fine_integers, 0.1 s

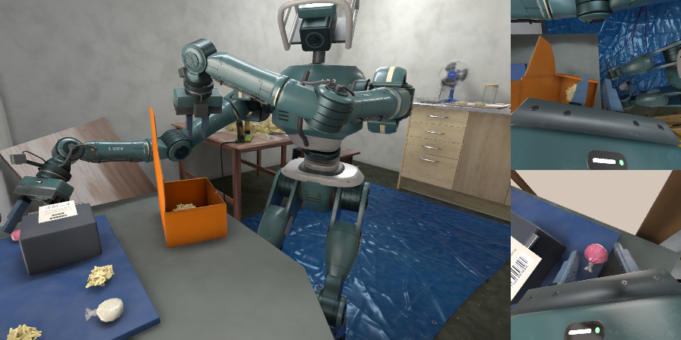R 709 -428 30, 71 19 -68, 27 -96 0, 63. L 363 -212 210, -27 -34 -90, -77 63 0, 26. Base. Camera 956 300 358, -83 -47 -31, -49 87 1
70896,-42837,2995,-27581,-3750,-12150,6300,36264,-21208,20968,11673,-24652,2694,2601,0,0,0

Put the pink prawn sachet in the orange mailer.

70921,-42808,2985,-27582,-3732,-12137,6000,36263,-21210,20969,11673,-24653,2696,2601,5,-4,-3
